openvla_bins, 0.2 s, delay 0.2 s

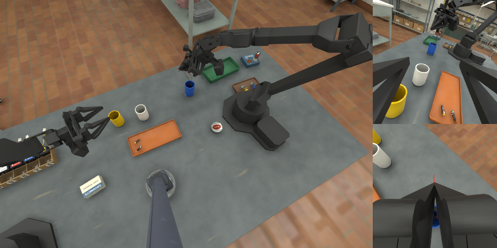R -19 -223 667, -63 21 74, 19 -89 41, 0. L -277 -31 552, 79 -48 39, 61 56 -56, 66. Camera 648, 0 -45 -89

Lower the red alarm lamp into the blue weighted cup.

128 128 128 128 128 128 155 128 128 128 128 128 128 255
